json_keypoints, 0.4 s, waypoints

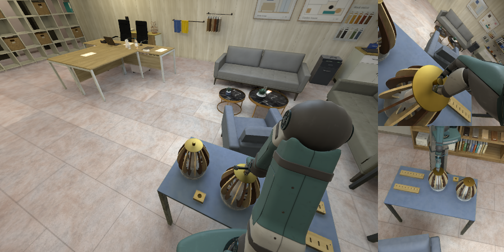R 440 -173 1099, 0 0 -100, 89 -45 0, 6, tips 15 32 124, 15 63 125, 7 45 63. Base. Camera 24 168 1820, 75 -4 -66, -6 -100 0
{"arm": {"points": [440.1, -173.4, 1218.9, 428.0, -167.0, 1098.9, 451.5, -178.9, 1098.8], "thumb": [15.3, 32.3, 124.1], "index": [15.3, 62.7, 125.0], "middle": [6.6, 44.5, 62.6]}, "base": [0.0, 0.0, 0.000]}

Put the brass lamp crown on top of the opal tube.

{"arm": {"points": [439.2, -173.3, 1215.7, 427.9, -167.3, 1095.7, 449.9, -178.4, 1095.6], "thumb": [15.3, 31.7, 124.2], "index": [15.3, 63.3, 125.0], "middle": [6.6, 44.5, 62.5]}}
